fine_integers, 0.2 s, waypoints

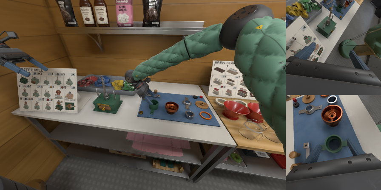R 672 79 79, -2 -67 -74, -100 3 1, 84. L 470 635 312, 19 -67 -72, -89 -42 15, 110. Camera 144 27 487, 80 18 -58, 22 -98 0
67237,7881,7949,17586,-18111,6760,8421,47010,63523,31163,21646,-12850,7319,11000

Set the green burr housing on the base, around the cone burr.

67118,6682,5703,17556,-18274,6704,8421,47044,63498,31166,21650,-12848,7318,11000
